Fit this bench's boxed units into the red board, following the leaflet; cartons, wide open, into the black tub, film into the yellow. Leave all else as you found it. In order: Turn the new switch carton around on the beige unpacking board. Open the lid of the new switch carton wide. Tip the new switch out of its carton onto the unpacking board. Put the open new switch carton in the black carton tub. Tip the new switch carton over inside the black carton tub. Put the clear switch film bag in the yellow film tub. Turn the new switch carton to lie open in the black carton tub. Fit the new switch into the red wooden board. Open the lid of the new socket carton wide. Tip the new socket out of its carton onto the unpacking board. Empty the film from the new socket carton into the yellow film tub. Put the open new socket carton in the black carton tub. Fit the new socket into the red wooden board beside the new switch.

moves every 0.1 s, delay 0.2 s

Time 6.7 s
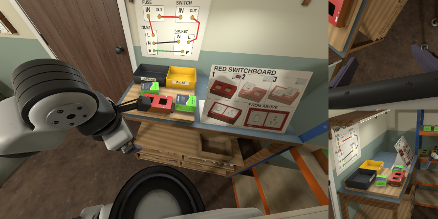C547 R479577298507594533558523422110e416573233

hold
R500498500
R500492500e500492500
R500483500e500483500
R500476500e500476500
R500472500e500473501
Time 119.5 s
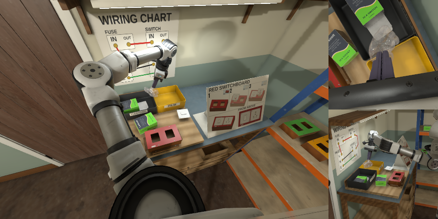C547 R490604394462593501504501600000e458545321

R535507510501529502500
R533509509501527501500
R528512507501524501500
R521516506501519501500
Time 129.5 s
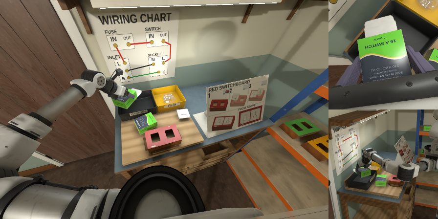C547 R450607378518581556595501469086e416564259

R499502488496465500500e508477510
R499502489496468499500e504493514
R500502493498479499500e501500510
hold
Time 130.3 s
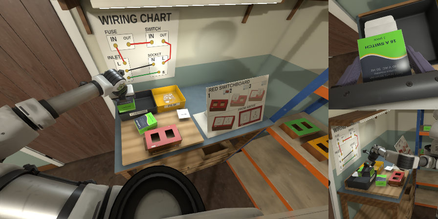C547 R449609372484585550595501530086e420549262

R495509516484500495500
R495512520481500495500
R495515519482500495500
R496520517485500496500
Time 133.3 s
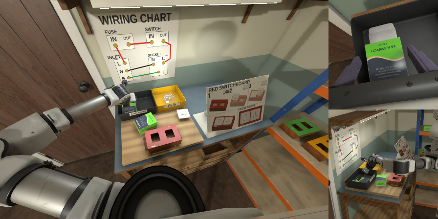C547 R447623380482580557595501530094e419556268

hold
hold
hold
hold
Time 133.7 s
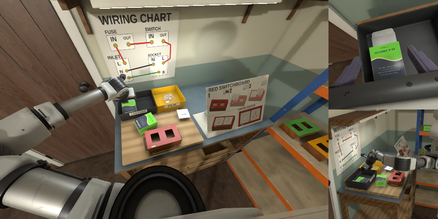C547 R447617380482580557595501530094e419554267

B499500500
B491499500
B477496500
R501498498 B461493500
B450491500
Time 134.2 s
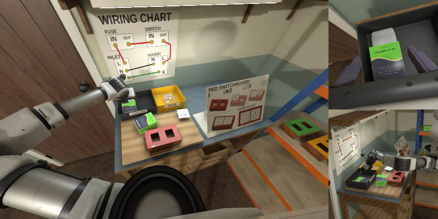C548 R447617380482580557595501530094e419554266

B444491500
B444491500
B451492501
B463494501
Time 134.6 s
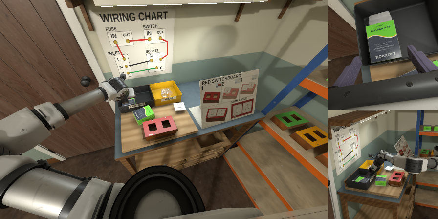C547 R447617380482580557595501530094e419554267

B480497500
hold
hold
hold
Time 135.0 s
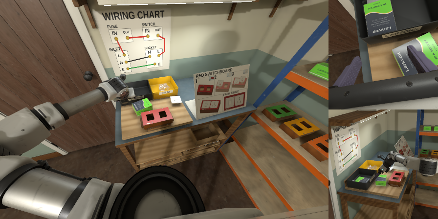C547 R447616381481580557595501530094e419554268

hold
hold
hold
hold
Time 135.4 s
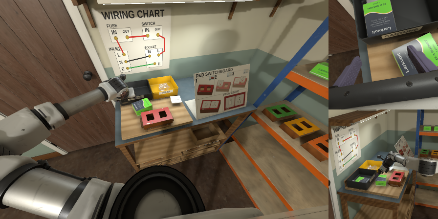C547 R447617380482580557595501530094e419554267

R523502505501501500497
R545504511
R558507515502502500500
R557507515502502501500
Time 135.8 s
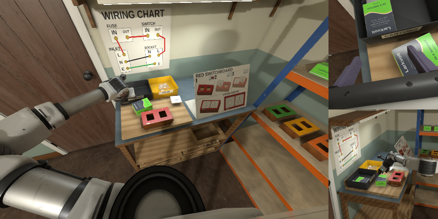C547 R449617381482580557595500530094e419554269

R557506513502502501500
R557505513502502500500e520501544
R557505514502502500500
R557505514502503500500
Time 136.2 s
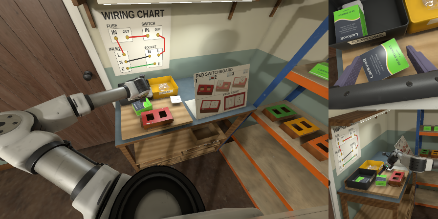C547 R476620388483578560596501527091e427556291

R557506514
R556506514502502500500
R556505514502502500500
R557505513502502500500
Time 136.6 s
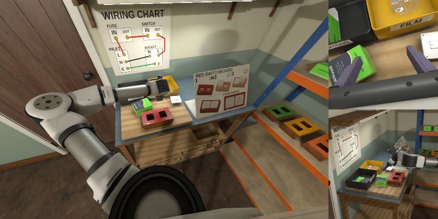C547 R496622393484577562597500524091e435558304

R557505514502502500500e539506536
R553505513502502500500e540505532
R534503508e526502519
R513501503
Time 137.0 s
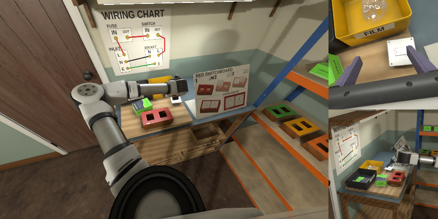C547 R522625400486575565598500521091e454561324

hold
hold
hold
hold
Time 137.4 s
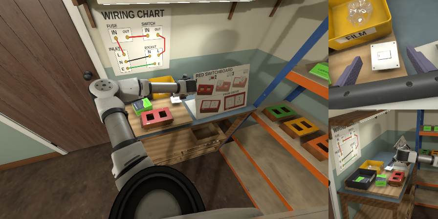C547 R528625401486575565598500521091e457562326

R498512504500503500500
R496523509500505500500
R495528510500505500500
R497523509
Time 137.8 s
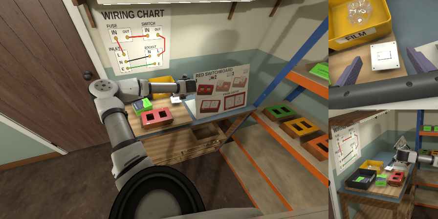C547 R528628402488575565598500518091e455564326

R498518506500502500500
R499514505
hold
R500503501
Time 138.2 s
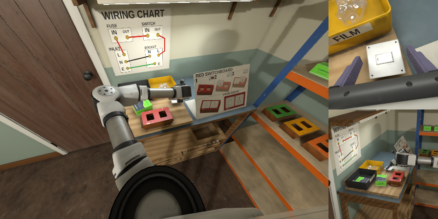C547 R527636405490575566599500514091e455568326

hold
hold
R500500500500500500474
hold
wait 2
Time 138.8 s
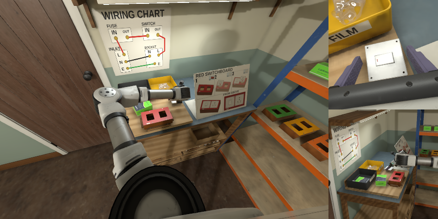C547 R526638406491575566599500514091e455570326

hold
hold
R500494499
R498484497500502500500
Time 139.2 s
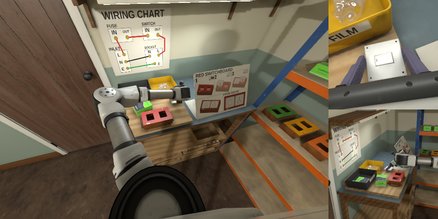C547 R526638406491575566599500514074e455570326

R493476492500508500500
R484474483500516500500
R478476476500523500500e457478459
R475480471500526500500e456477451
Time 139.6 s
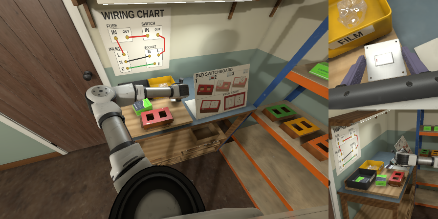C547 R524632404495575566600500507074e452566324

R474484470500527500500e460476447
R473488468499528500500e465478445
R474490469499528500500e472478447
R475493470500527500500
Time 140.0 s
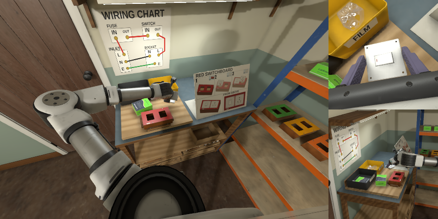C547 R514624392519574564596500471074e435557305

R475495472500525500500e480496456
R474496472500525500500e475526458
R474497471500525500500e474547460
R473500469500527500500e479553464
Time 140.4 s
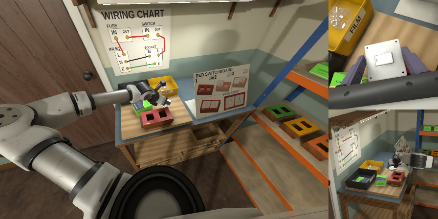C547 R504621380541575552579500438074e425551285

R472504466499528500500e486549469
R471508465499529500500
R471512465499529500500
R480510476500521500500
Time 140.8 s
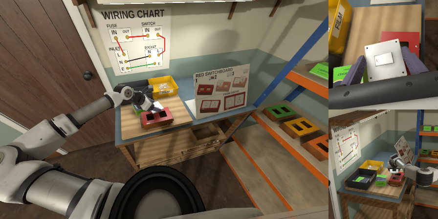C547 R493621366558575534550500413074e417569269

R492505489
hold
R500500500499501500500
hold
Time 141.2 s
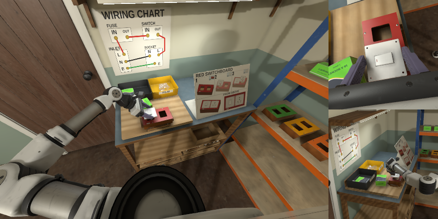C547 R487623358564574520529501404074e415580263

hold
R501503499500499500500
R501506498
R500509498500499500500
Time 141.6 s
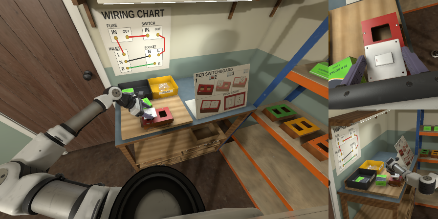C547 R487624358564574519528500404074e415580264

R499511499
R500513500
R500513501
R500509500
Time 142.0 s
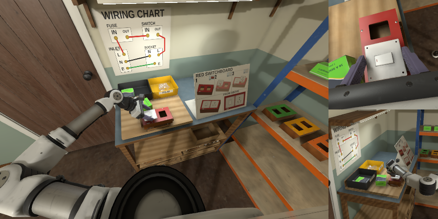C547 R487627358564574519529500404074e415581263

hold
hold
R500500500
hold
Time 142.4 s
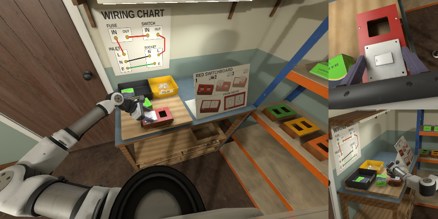C547 R487630358564574520529500404074e415583263

hold
R500500501
hold
hold
hold
R500500500500500500514
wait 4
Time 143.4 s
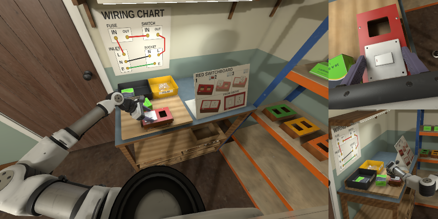C547 R487630358564574519529500404074e415583263

hold
R500496500
R500487500
R500481500
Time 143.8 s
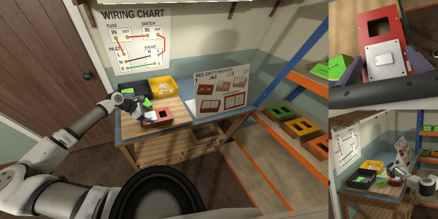C547 R487630358564574519529500404088e415583263

R500479500
R500483500
R500491500
hold
